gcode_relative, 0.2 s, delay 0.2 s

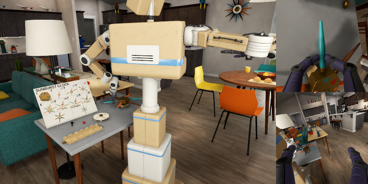R 235 -452 494, 54 83 -14, 79 -56 -27, 126, tips 0 -74 146, 0 74 147. L 233 429 64, 38 32 -86, 67 55 50, 8, tips 0 13 145, 0 -11 146. Base. Camera -1069 -385 637, 87 38 -31, 40 -92 -2

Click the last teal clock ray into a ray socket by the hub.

T1 G91 G1 X-1.2 Y1.3 Z0.7
T2 G91 G1 X2.5 Y-4.0 Z-0.5 A0.0 B0.0 C0.0 S0.0
